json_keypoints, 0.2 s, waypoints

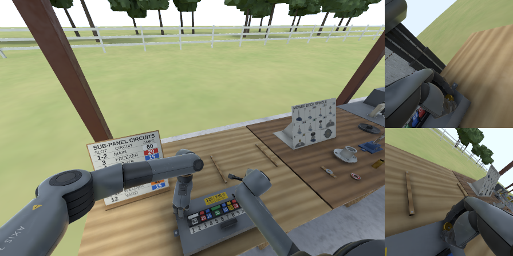R 404 -387 71, 1 0 -100, 67 -74 1, 17, tips 18 29 123, 25 62 124, 6 63 125, -14 42 56. L 403 -54 72, 0 -1 -100, 93 -38 0, 15, tips 18 -32 124, 25 -62 124, 6 -66 125, -14 -43 56. Base. Camera 135 -24 707, 75 -24 -61, -30 -95 0
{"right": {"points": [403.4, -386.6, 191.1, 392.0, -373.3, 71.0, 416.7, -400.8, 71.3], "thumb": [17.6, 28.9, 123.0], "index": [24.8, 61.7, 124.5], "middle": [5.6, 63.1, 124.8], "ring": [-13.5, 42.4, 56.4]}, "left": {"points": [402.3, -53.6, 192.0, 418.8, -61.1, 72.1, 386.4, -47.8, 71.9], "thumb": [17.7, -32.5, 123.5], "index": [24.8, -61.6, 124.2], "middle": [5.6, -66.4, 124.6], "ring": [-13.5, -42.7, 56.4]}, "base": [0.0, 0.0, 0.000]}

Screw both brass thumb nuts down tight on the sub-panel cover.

{"right": {"points": [401.7, -388.7, 191.3, 394.7, -380.7, 71.3, 409.7, -397.2, 71.4], "thumb": [18.5, 46.6, 117.4], "index": [23.9, 52.5, 121.4], "middle": [5.6, 53.3, 120.7], "ring": [-13.3, 42.1, 56.6]}, "left": {"points": [398.6, -57.9, 192.0, 408.2, -62.7, 72.0, 389.6, -55.0, 71.9], "thumb": [16.4, -51.3, 116.7], "index": [24.1, -55.2, 121.8], "middle": [5.6, -56.9, 121.2], "ring": [-13.3, -41.9, 56.7]}, "base": [0.0, 0.0, 0.001]}
